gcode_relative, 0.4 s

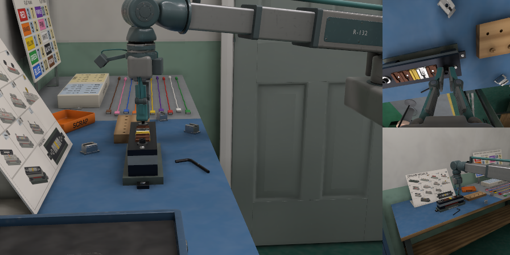R 759 222 949, 0 0 -100, -17 -99 0, 11. Base. Camera 743 1370 1217, -8 -96 -25, -100 8 0

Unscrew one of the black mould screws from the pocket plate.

G91 G1 X0.0 Y0.0 Z0.0 A0.0 B0.0 C0.2 S0.0
